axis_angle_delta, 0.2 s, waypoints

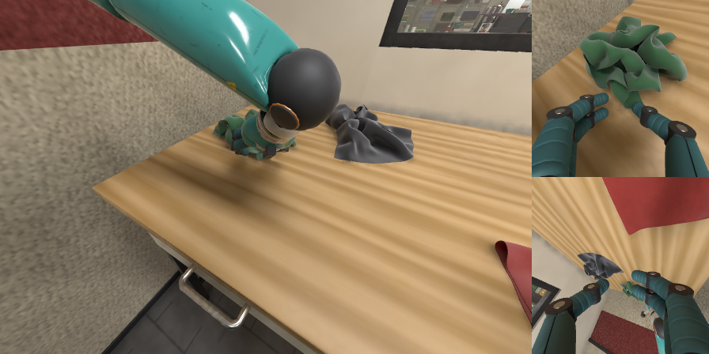R 404 -242 995, 50 50 -71, -86 35 -37, 30, tips 0 -24 145, 12 23 146, -12 23 146. L 483 223 843, 50 54 -68, 57 -80 -21, 31, tips 0 24 145, 12 -24 146, -12 -24 147. Base. Head 28 40. Camera 183 40 1053, 68 36 -64, 47 -88 0

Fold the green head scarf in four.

right position: 0.0 0.0 0.0; thumb: 0.0 0.0 0.0; index: 0.0 0.0 0.0; middle: 0.0 0.0 0.0
left position: 0.1 0.2 -0.3; rotation: -0.72 0.67 -0.19 0.1; gripper: 3.2; thumb: 0.0 0.0 0.0; index: 0.0 0.0 0.0; middle: 0.0 0.0 0.0
base: 0.0 0.0 0.0
